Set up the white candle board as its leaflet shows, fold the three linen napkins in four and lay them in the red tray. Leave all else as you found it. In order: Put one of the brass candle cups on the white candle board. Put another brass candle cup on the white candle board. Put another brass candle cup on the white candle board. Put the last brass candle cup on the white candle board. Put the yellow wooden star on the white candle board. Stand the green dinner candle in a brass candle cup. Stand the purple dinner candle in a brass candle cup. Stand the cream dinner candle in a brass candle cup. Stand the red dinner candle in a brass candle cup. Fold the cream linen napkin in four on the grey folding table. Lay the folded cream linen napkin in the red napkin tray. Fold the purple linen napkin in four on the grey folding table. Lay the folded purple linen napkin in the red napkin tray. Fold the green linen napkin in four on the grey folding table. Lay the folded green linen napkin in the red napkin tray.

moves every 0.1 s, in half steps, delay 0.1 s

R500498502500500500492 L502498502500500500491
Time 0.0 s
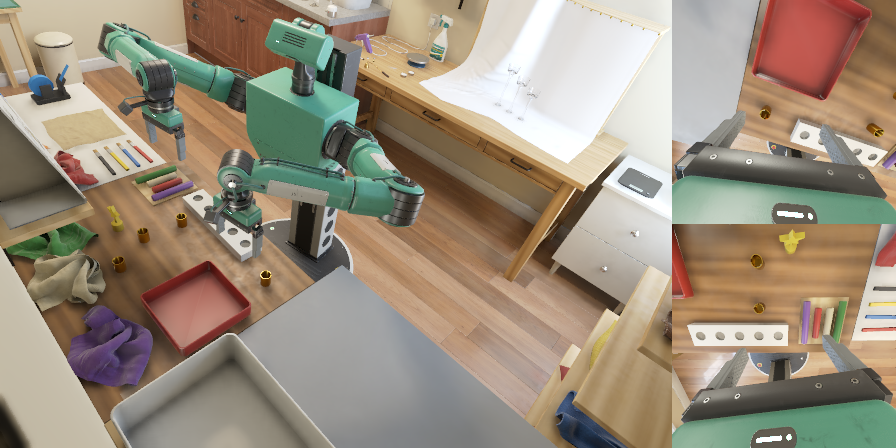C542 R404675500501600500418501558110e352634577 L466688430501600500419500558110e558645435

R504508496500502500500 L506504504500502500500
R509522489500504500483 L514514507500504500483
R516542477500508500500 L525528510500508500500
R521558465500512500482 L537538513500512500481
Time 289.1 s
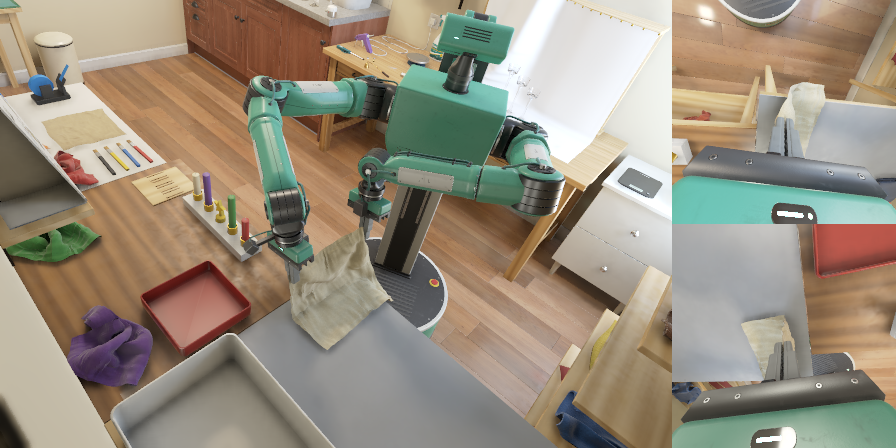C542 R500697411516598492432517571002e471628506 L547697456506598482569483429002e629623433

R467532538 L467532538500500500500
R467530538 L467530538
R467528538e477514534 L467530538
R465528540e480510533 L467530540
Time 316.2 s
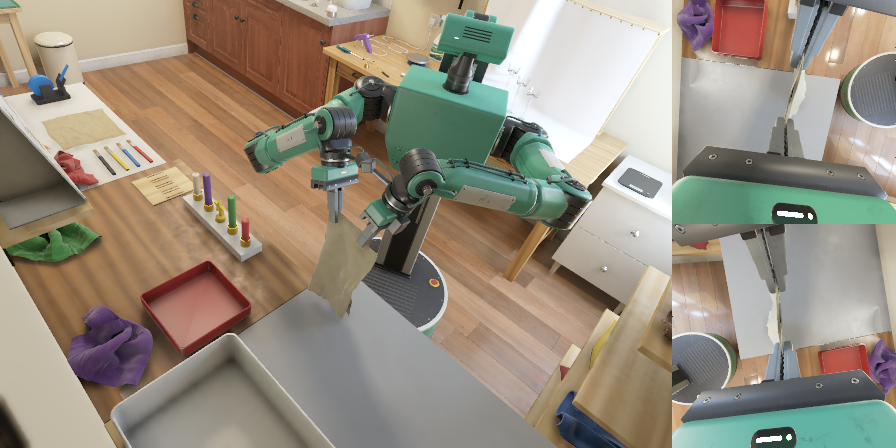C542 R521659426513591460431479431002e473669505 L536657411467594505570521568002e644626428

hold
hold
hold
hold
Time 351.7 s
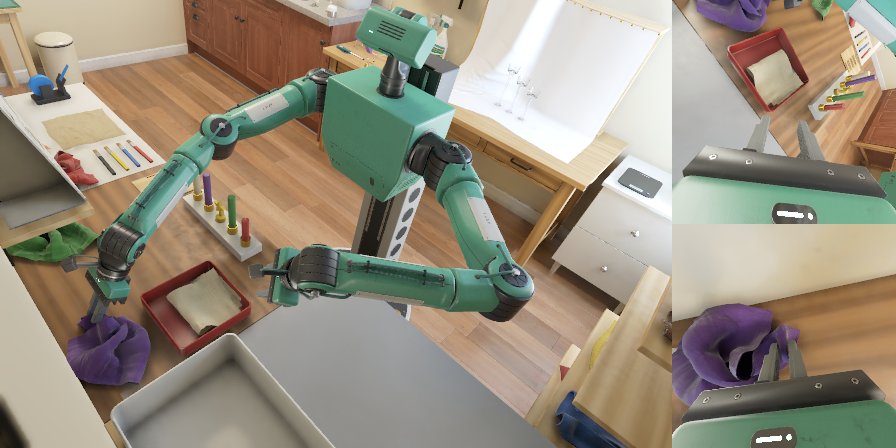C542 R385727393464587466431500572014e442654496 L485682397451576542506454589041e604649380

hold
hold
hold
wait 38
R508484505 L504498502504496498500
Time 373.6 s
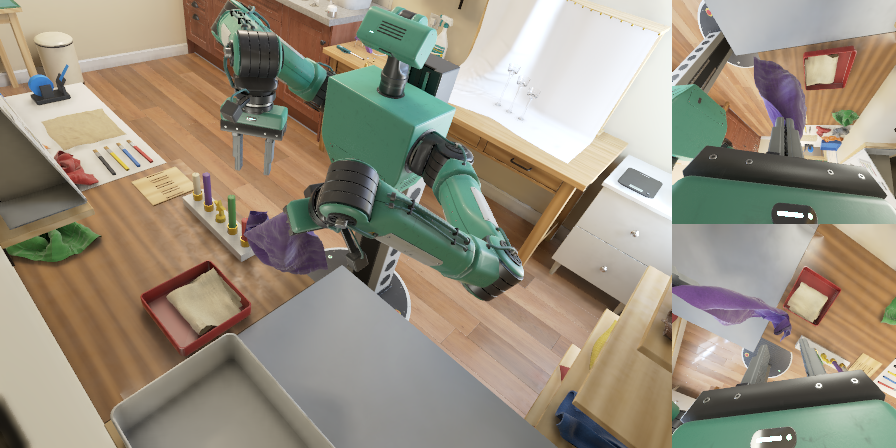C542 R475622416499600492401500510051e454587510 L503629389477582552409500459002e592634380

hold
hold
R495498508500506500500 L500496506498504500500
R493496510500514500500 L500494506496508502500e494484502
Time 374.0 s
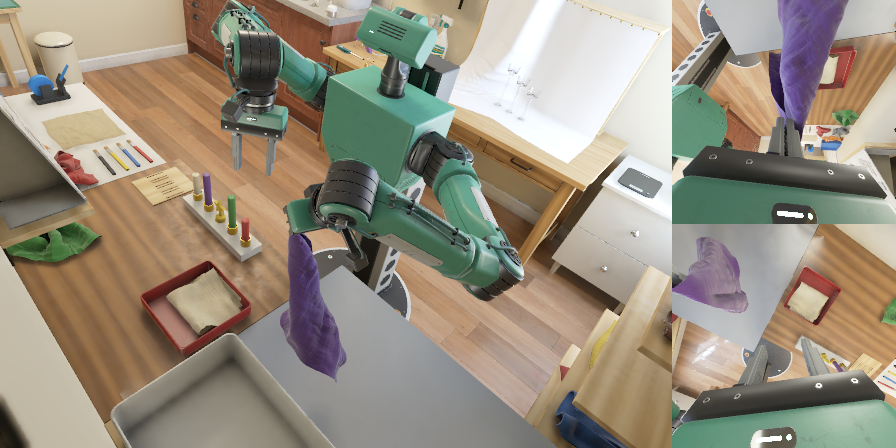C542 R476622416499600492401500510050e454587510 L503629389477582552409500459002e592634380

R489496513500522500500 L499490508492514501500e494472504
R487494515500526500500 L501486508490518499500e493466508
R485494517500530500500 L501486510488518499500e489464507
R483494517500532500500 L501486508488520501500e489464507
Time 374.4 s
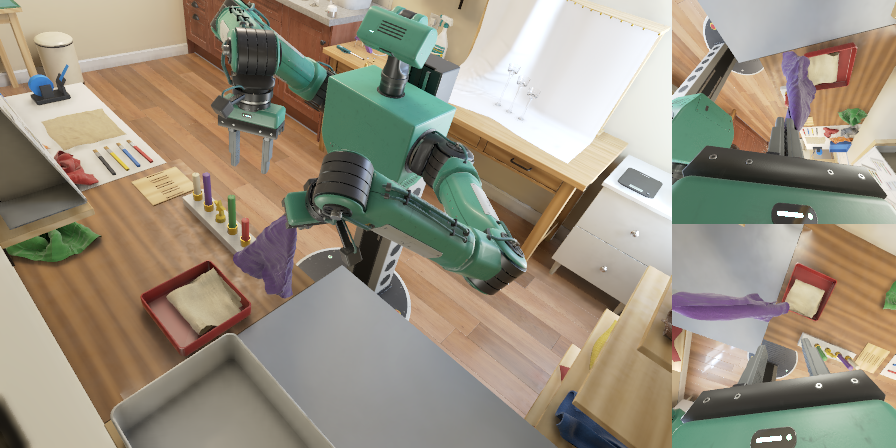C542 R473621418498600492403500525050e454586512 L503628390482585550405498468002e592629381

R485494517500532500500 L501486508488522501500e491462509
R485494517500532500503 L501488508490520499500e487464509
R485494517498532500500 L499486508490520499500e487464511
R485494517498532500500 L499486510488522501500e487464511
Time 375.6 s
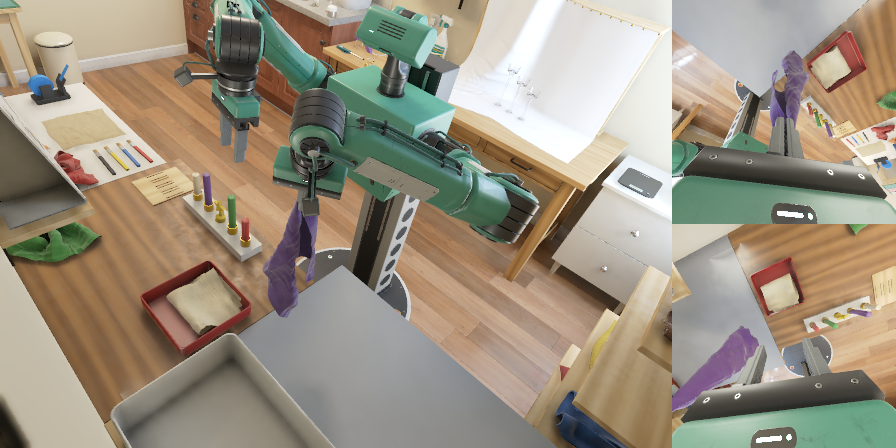C542 R463620427493600496447500585053e452580521 L503620393501595531401495516002e588604389

R491508517501528484500 L500490506488522501500e493466518
R491510517501526482500 L500490506488520501500e495468520
R493510519501526482500 L500490506490520499500e493468519
R495510520501526482500 L500490506490520499500e493470518
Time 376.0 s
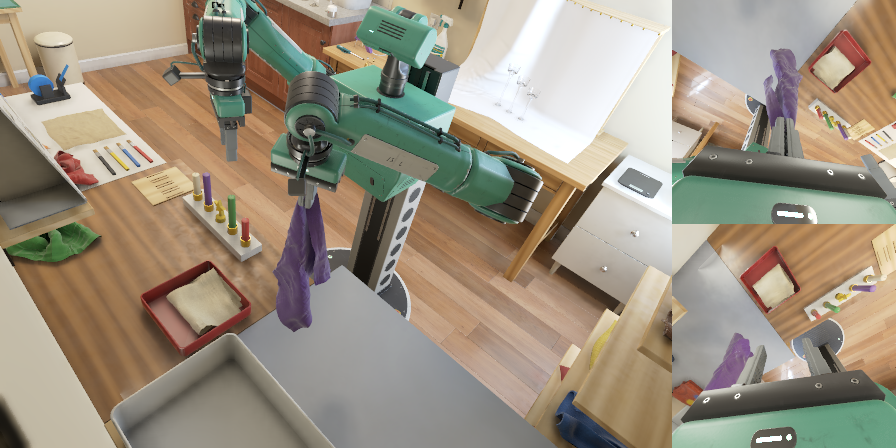C542 R461622430503600498466503594053e448581524 L503619394505597522405498532002e588596393

R495514520503526480500 L500490506490522501500e493482512
R495514518503526480500 L500492506494522504500e492494505
R495514516501526482500 L500494506496522504500e493490508
R495516516501528482500 L500494506498524504500e495484512
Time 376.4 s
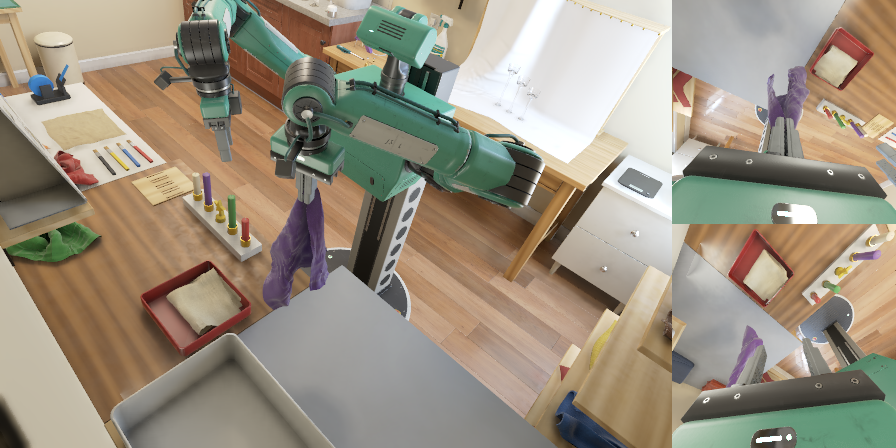C542 R459625434517598498487505599053e443584528 L503617394507599515412499547002e587592396

R495518516501528480500 L500492506498524504500
R497516514501526480500 L500494506496522502500
R497518512501526482500 L500496506496524502500
R497520510501526482500e465536513 L500496506498524504500
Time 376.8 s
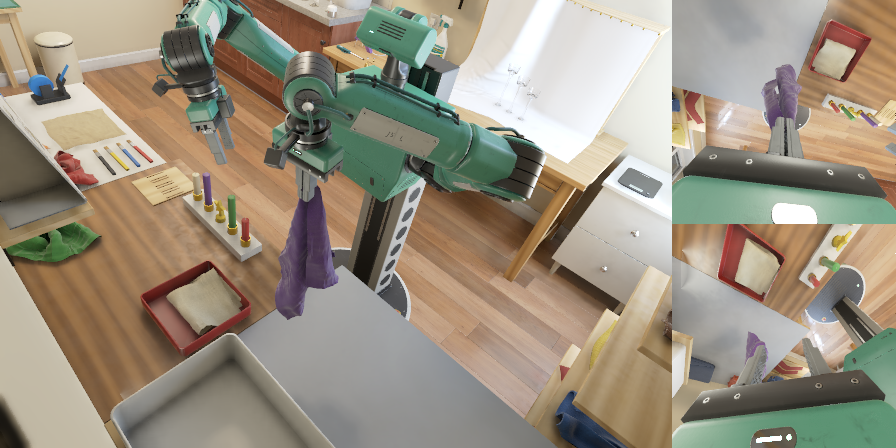C542 R458629436530595494509504600053e437588533 L503616395507599512422498562002e588590397

R499520508501524480500e457552513 L500496504498524504500
R500518506498522478500e457556517 L500496504498522504500e498490506
R500518504492520477500e460550525 L500498504498522504500e501482512
R502518504488516475500 L500496506498524504500
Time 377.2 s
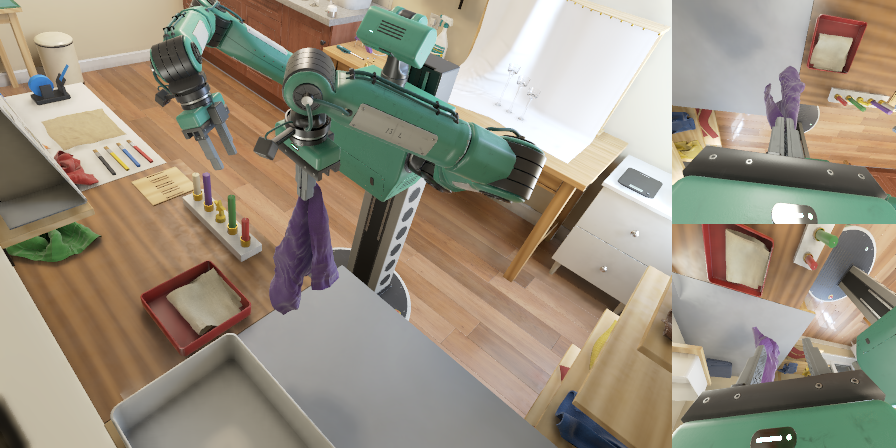C542 R458634437543590487528501596053e428597537 L503616395507599509434498575002e588589397

R504518502486514473500e462558527 L500496506498524504500
R502522498486514473500e460570525 L500498504498522504500
R502522494486514475500e466566524 L500498502498522502500
R504522494486514475500e470566524 L500498502498524502500
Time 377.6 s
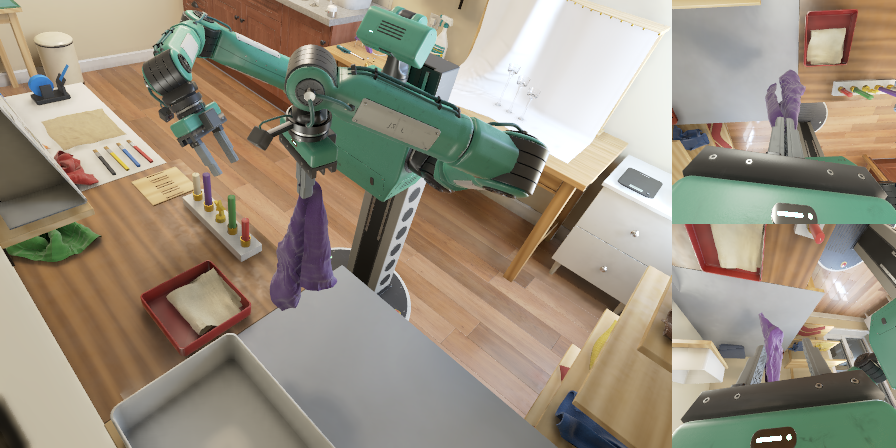C542 R458639437557578473539503592053e420609545 L502616396505600506449497586002e589588398

R504522496486514475500e470576522 L502498504498524504500
R502522494486514473500 L502498504496522504500
R502522494486514473500 L500498504496522504500
R504522494486514475500e484566523 L500498504498524504500
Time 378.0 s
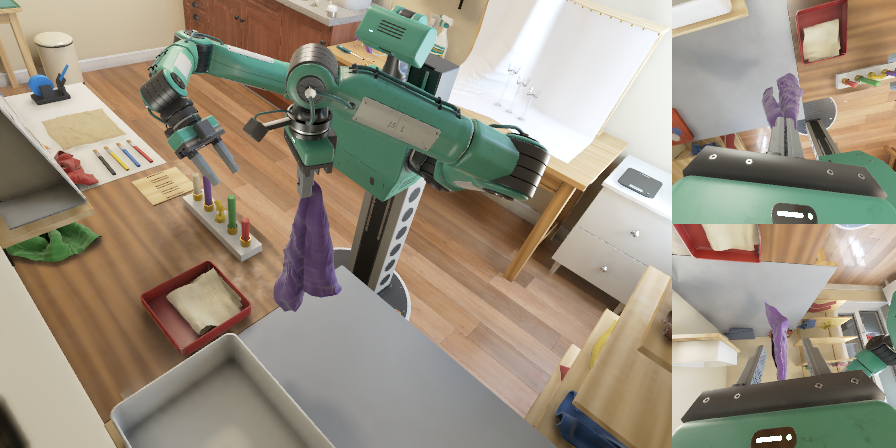C542 R458645435567562459550504587053e414623550 L502616396504600503465498594002e589589397

R505522492486514475500e487578519 L500498502498524504500
R503520492486514475500e489586517 L502498502498522504500e498502498
R502518494488514477500e491584513 L502498504498520502500
R502514496489512481500e495560512 L502498504498518502500
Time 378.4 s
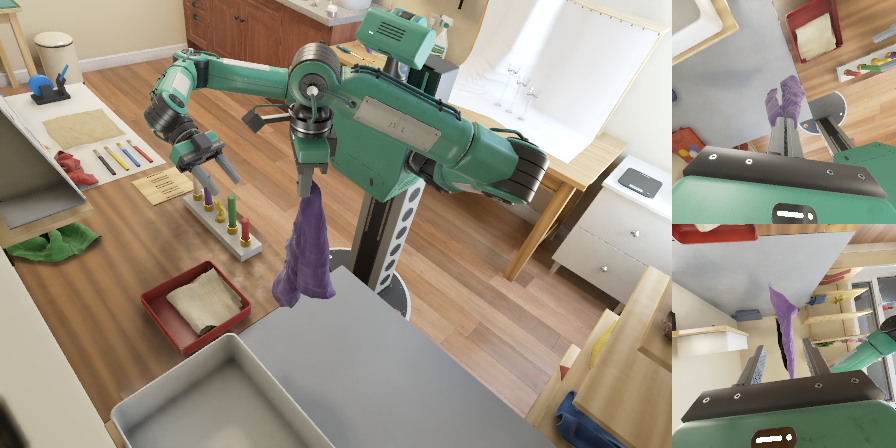C542 R459650433572543445560502580053e410639556 L502616396501600501482499598002e590590397

R502512498491508485500 L502500504498512502500
R500506498495504492500 L502498502500508502500
R500500500498502496500
hold
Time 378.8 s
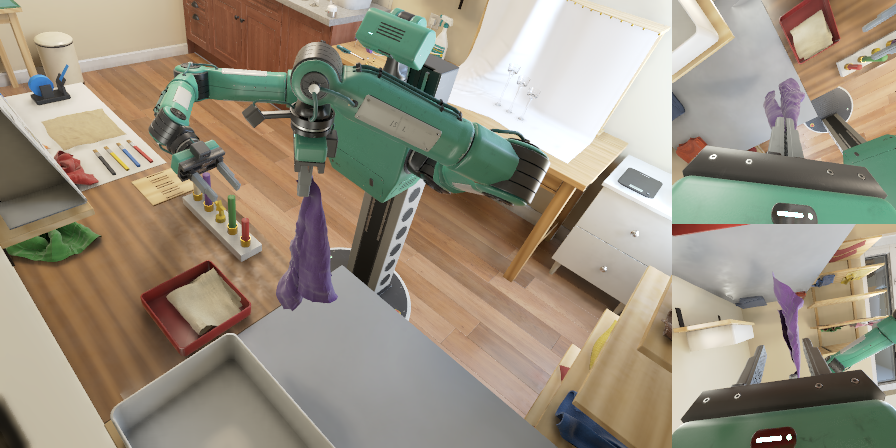C542 R459653432572532438565500576053e410649558 L501616397500600500492500600002e590591397

hold
hold
hold
hold
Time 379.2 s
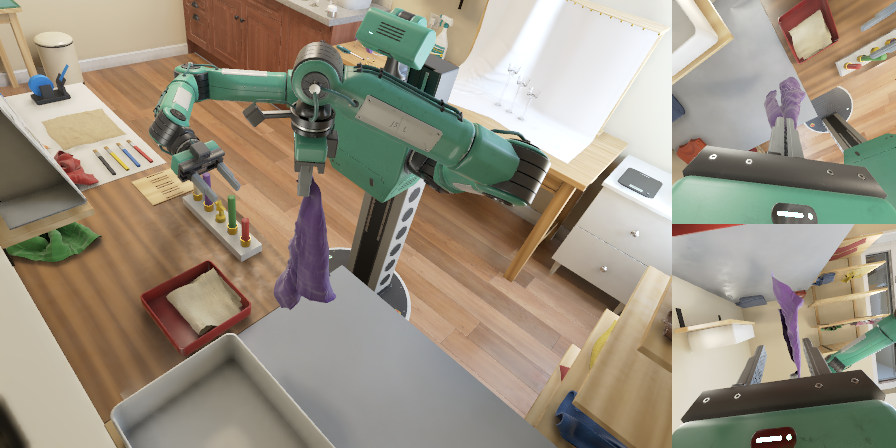C542 R459653432572531438565500576053e410649559 L501616397500600500492500600002e590591396

hold
hold
hold
R504498500 L502498500
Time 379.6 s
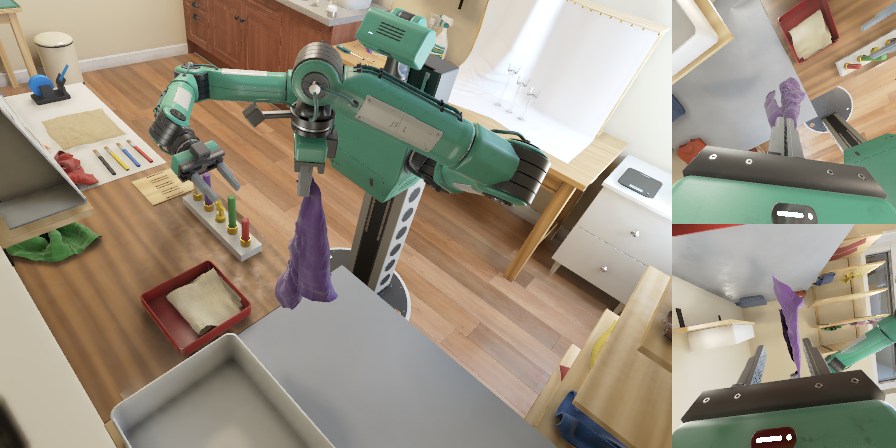C542 R459653432572531438565500576053e410649559 L501616396500600500492500600002e590591396

hold
R504498500
hold
hold
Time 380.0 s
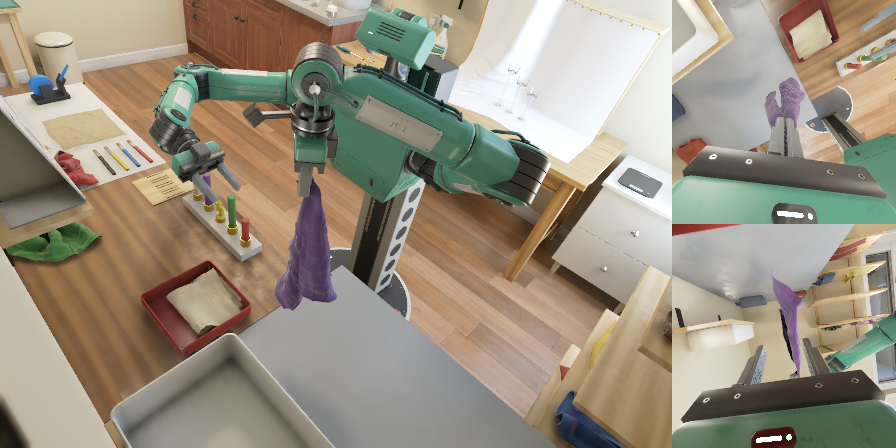C542 R459653432572531438565500576053e410649558 L501616396500600500492500600002e590591396

hold
hold
R506500498 L504498502500506500500
R511502493e503518484 L504498502500514500500
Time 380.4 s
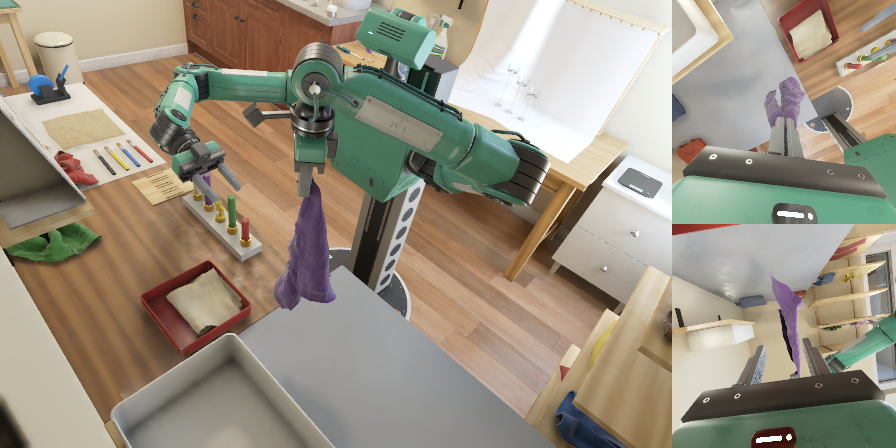C542 R459653432572531438565500576053e410649558 L501616396500600500492500600002e590591396

R515504487e503518480 L502500502500520500500
R517508485500502500500e503504480 L502500502500524500500e494500504
R519508483 L502500502498528500500
R521506482500502502497 L502496502498530500500
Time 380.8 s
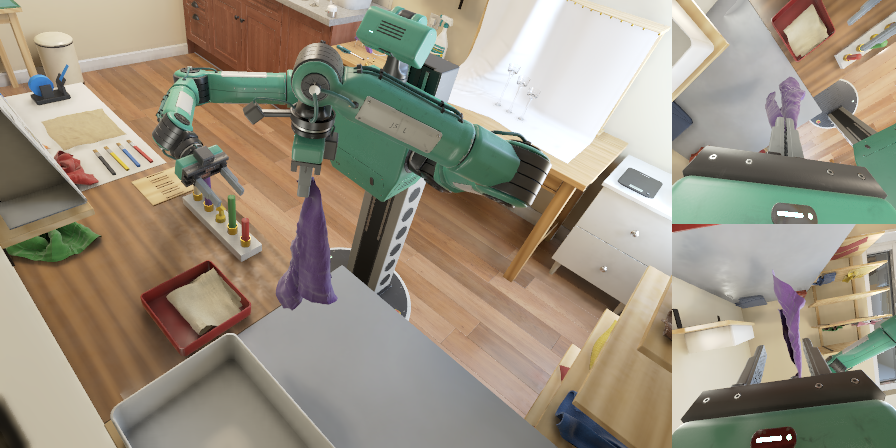C542 R462655429572531438566499575053e410651555 L502616396500600501506499600002e590591396

R519506481 L502496502500530500500
R521508482500502500497 L502498502500530500500e496496502
R519510481500502500500 L502500502500530500500
R521508484502502502500 L502498504500530500500
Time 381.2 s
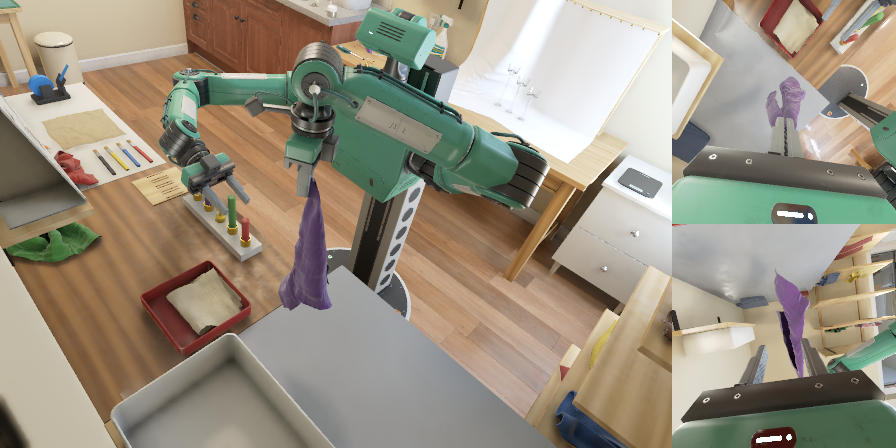C542 R466656425571532437567500574049e411651551 L502616396500600500529500596002e590592396

R521508482 L502498502500528500500e494504500
R521506482 L502498500500528500500e498494506
R519508481500502500500 L502498502500530502500
R519506481500502502497 L500498504498530502500
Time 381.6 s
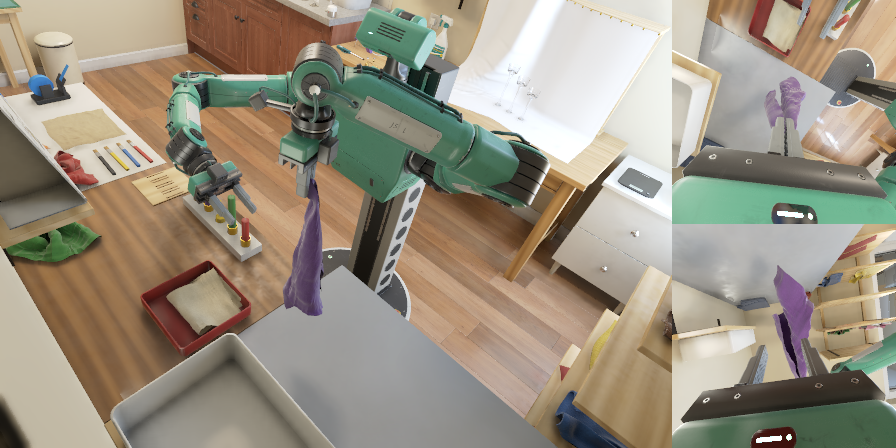C542 R471659420570533436567500574049e412650546 L502616396500600501550499587002e590591397

R521508482500502502500 L502498502498530500500
R521508484 L502498502500530500500e494494504
R517506485500502500500 L502498502500526500500
R515504489 L502496504500522500500
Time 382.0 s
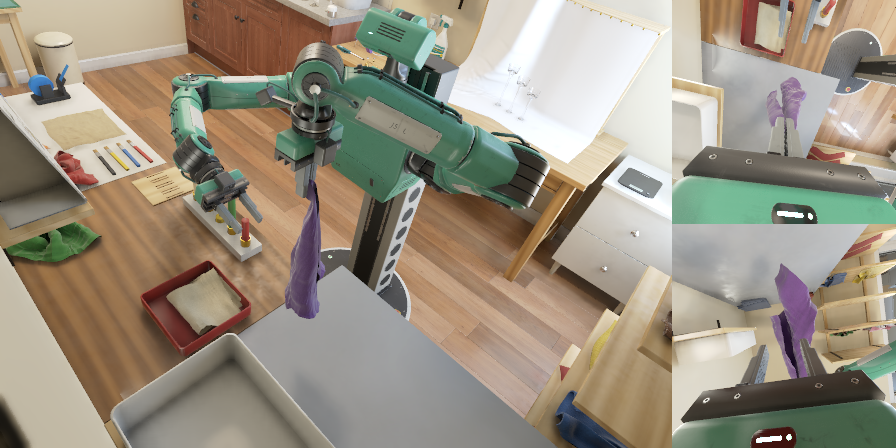C542 R475661415569534435568500573046e413650541 L502616396500600500568500573002e590592396

R511502493 L502498504500516500500
R506502494 L500500502500510500500
R504500498
hold
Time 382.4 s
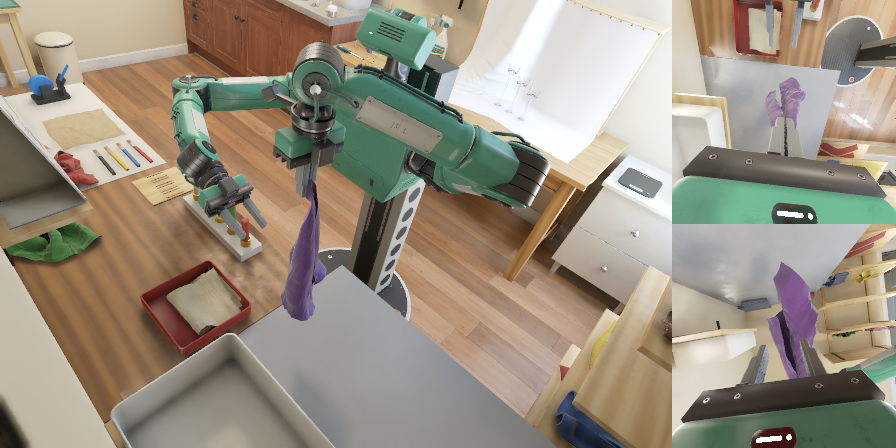C542 R477662413568534435569500572046e414650538 L502616396500600501577500564002e590592396

hold
hold
hold
hold
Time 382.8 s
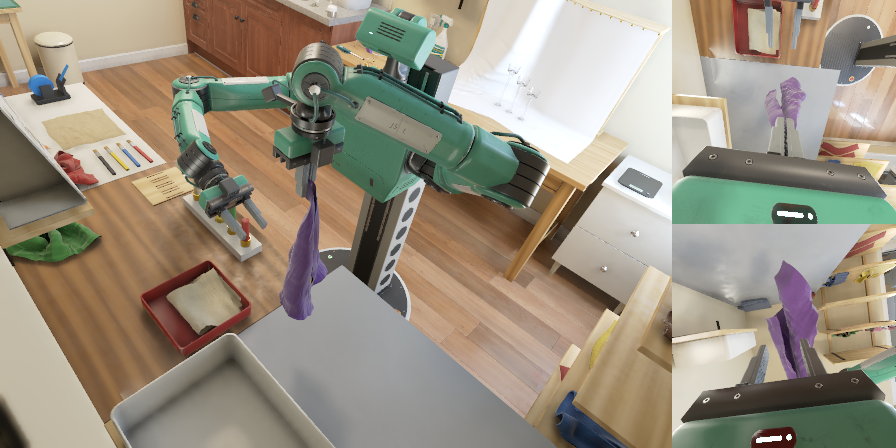C542 R477662413568534435569500572046e414650538 L502616396500600501577500564002e590592396

hold
hold
hold
hold
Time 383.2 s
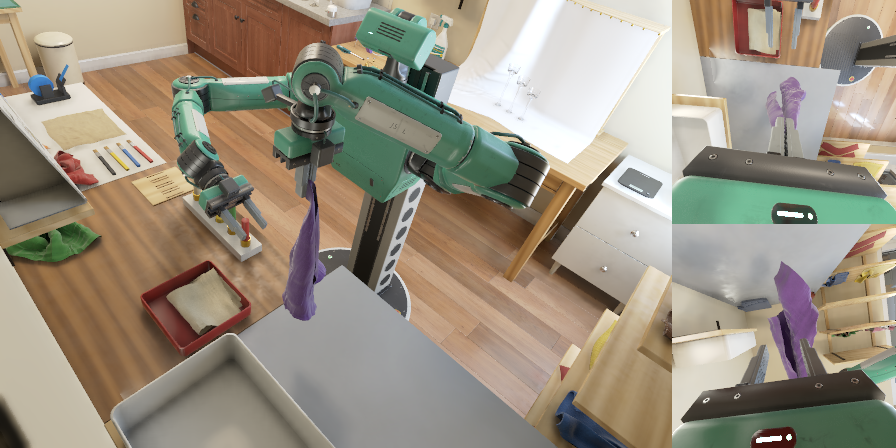C542 R477662413568534435569500572046e414650538 L502616396500600501577500564002e590592396

hold
hold
R509502493500506500497
R517508481498512498500
R526512470496516498500
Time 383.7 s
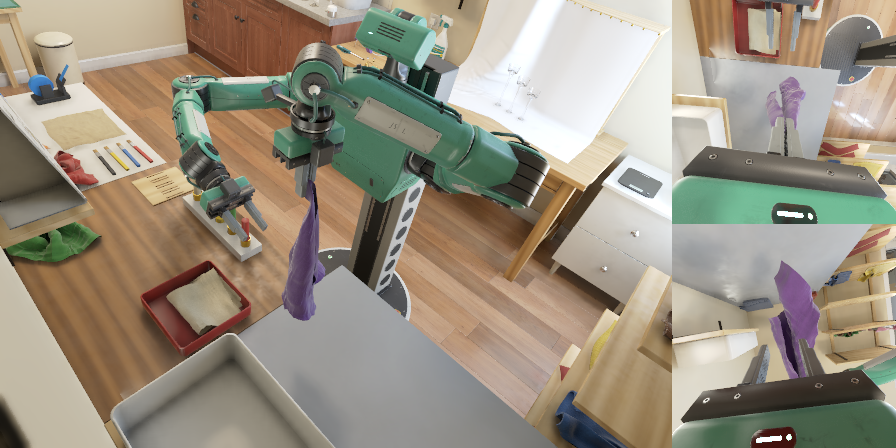C542 R478662411566533433571500570043e414649538 L502616396500600501577500564002e590592396

R531516462494520496500
R533518456494522496500e515466463
R535518455494524496500e522444453
R531516460494522496500e526434454
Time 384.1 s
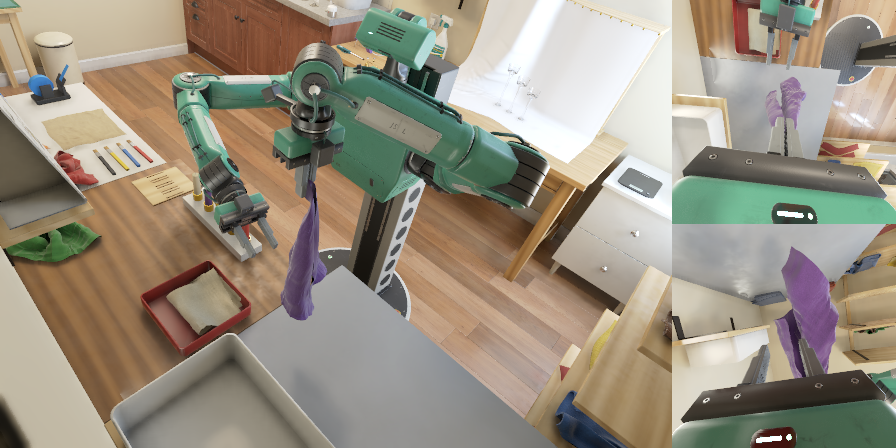C542 R485667402556529422581500559043e417644532 L502616396500600501577500564002e590592396

R526514468494518496500
R518510477496514498500
R511506487498508500500
R504502496500504500500
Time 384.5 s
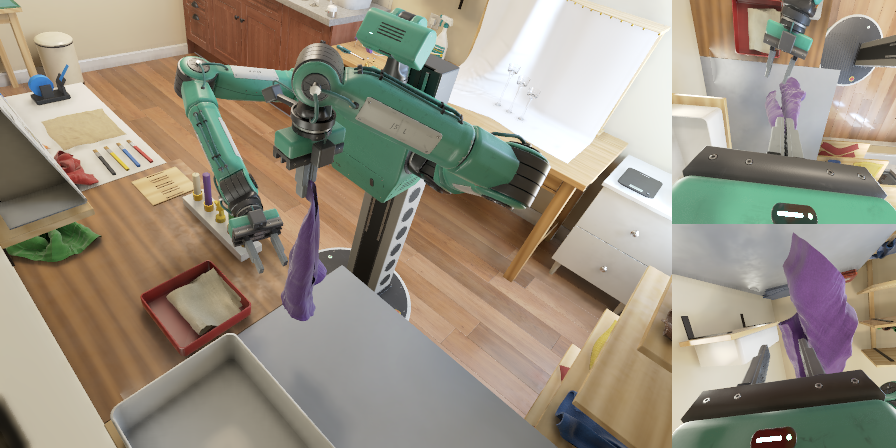C542 R490670395547524415588500548043e423629522 L502616396500600501577500564002e590592396

hold
hold
hold
R502496502
hold
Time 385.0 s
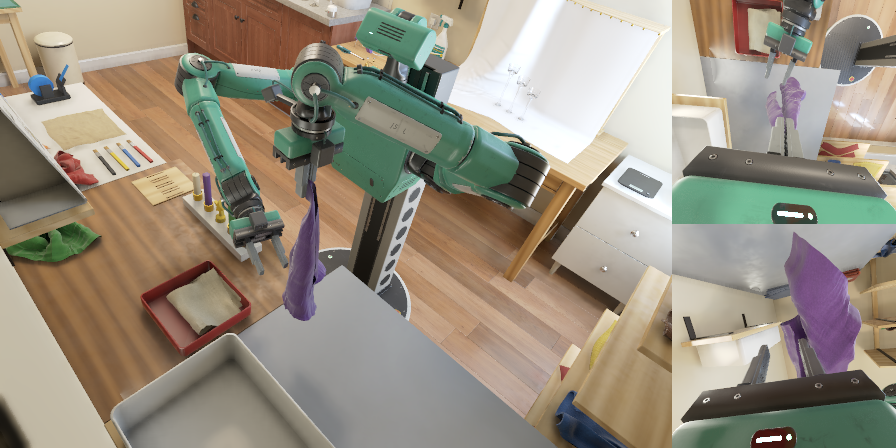C542 R490670395546525415588500547043e424626520 L502616396500600501577500564002e590592396

hold
hold
R500498504
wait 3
R508500499
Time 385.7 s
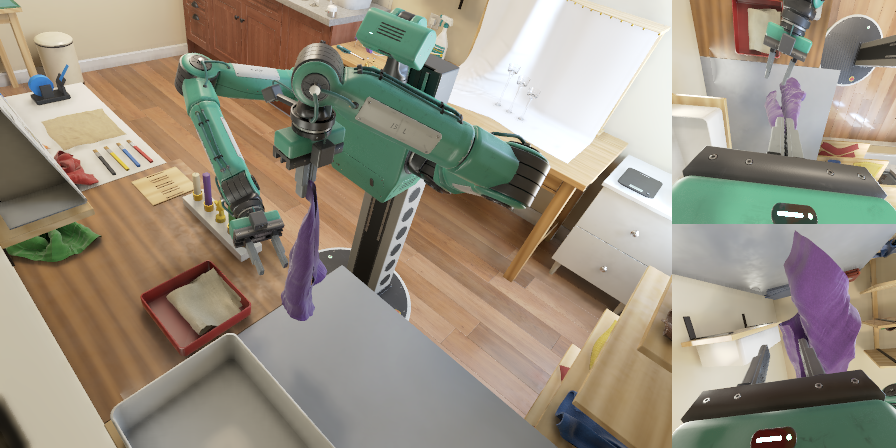C542 R490670394546525415588500547043e424626520 L502616396500600501577500564002e590592396

R517502491
R522506480
R524508472
R522508470
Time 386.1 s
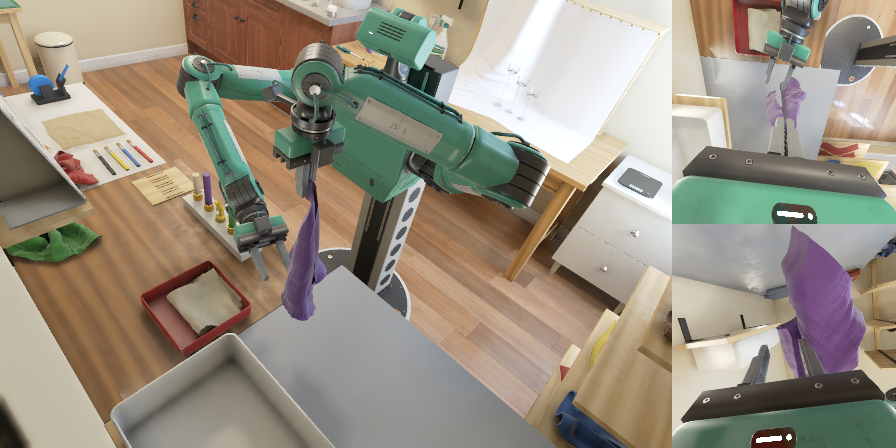C542 R493671391546525415588500548043e427626517 L502616396500600501577500564002e590592396

R518506473
R513504481
R509500489
hold
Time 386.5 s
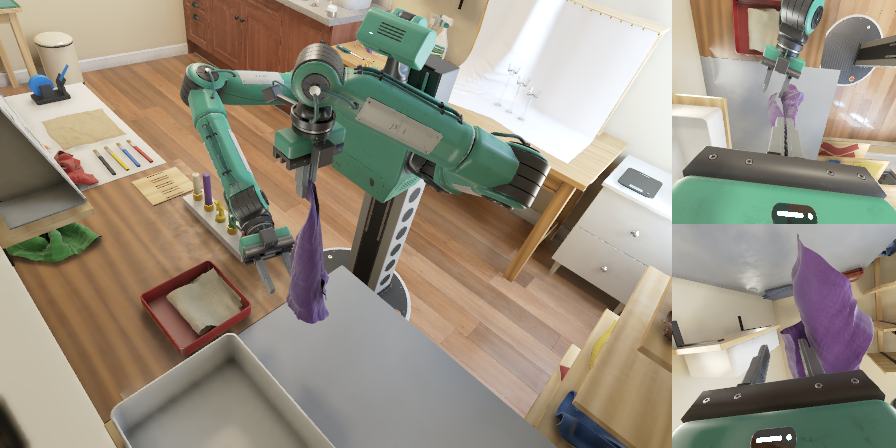C542 R497673385546525415588500548043e431628511 L502616396500600501577500564002e590592396

R500498502
hold
hold
hold
